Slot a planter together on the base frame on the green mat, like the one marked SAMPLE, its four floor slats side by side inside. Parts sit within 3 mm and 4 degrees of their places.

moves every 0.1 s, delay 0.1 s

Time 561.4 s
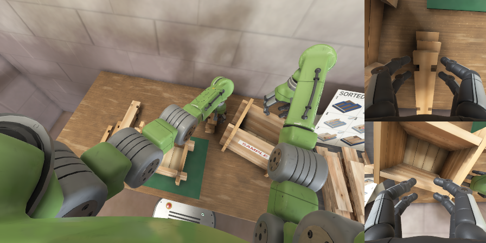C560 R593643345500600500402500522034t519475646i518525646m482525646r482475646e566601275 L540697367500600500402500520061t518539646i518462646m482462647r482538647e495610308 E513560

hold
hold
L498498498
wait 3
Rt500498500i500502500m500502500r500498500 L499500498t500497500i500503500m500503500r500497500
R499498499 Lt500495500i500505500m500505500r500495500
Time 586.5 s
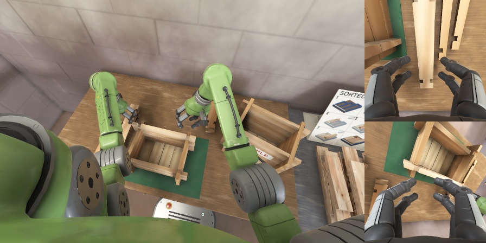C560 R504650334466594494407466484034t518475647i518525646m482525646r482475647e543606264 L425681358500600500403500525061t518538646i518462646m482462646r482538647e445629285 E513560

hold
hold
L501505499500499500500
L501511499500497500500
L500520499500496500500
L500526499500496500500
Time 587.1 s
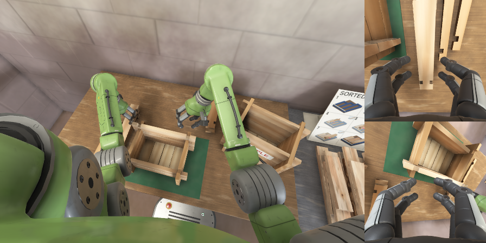C560 R504650334466594494408466483034t518475647i518525646m482525646r482475647e543606264 L425683358500600500403500523061t518538646i518462646m482462646r482538647e446629284 E513560

L500526498
L500521498
L500513499
L501507499
hold
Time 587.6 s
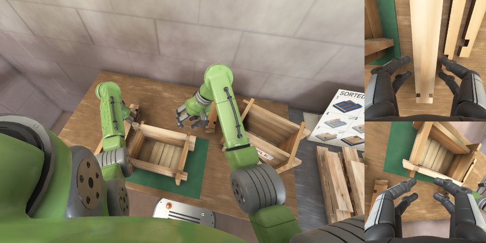C560 R504650334466594494408466483034t518475647i518525646m482525646r482475647e543606264 L425695358501600500402501520061t518538646i518462646m482462646r482538647e446632284 E513560

hold
hold
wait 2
L500499500
hold
L500499499500499500500
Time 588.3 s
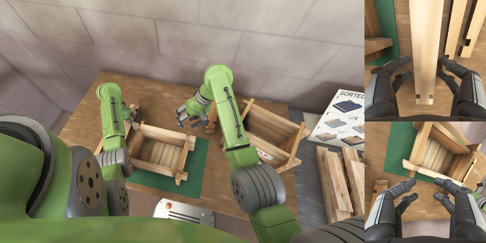C560 R504650334466594494408466483034t518475647i518525646m482525646r482475647e543606264 L425696359500600500402500520061t518538646i518462646m482462646r482538647e446632284 E513560

L501499499
L501499499
R500499499t500498500i500502500m500502500r500498500 Lt500497500i500503500m500503500r500497500
R496497504499498503500 Lt500495500i500505500m500505500r500495500
R490494511499496507500r500498500 L501500499
R480490522497493513500 Lt500495500i500505500m500505500r500495500
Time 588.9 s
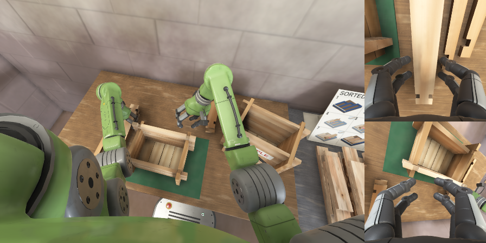C560 R502649336464593492409463482037t518473647i518527646m482527646r482474647e542605268 L425696359500600500402501519055t518535646i518464646m482465646r482535647e445632285 E513560

R472486531496491518500 Lt500495500i500505500m500505500r500495500
R467483536495489520500e493485554 Lt500495500i500505500m500505500r500495500e500499501
R466484535494489520500 L500500499t500499500i500505500m500505500r500495500
R470489527495492517500 Lt500497499m500505499r500495499
R475496517497495512500 Lt500492498i500512497m500513497r500488497
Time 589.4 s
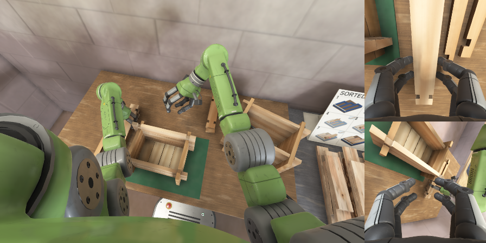C560 R488643350443579477426438473038t518473647i518527646m482527646r482473647e539598288 L425696358500600500402500519047t518531647i518468647m482468647r482531647e446632284 E513560

R483502505499498506500 L500496498t500486497i500520495m500520495r500481495
R490504498 L500491498t500486496i500521494m500521494r500480494
L501482499
R500501497501500501500 L502472499500498498500
L503458500499494492500e494488509
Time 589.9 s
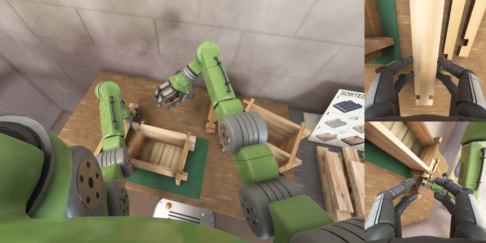C560 R480643354436571472435430472038t518473647i518527646m482527646r482473647e537596295 L425693358500600500402500519044t518530646i518470646m482470646r482530646e446631283 E513560

L504448501498490487500t500487497
L505441502498487483500
L508439501498485480500
L518448502499484478500
L532463504501484477500
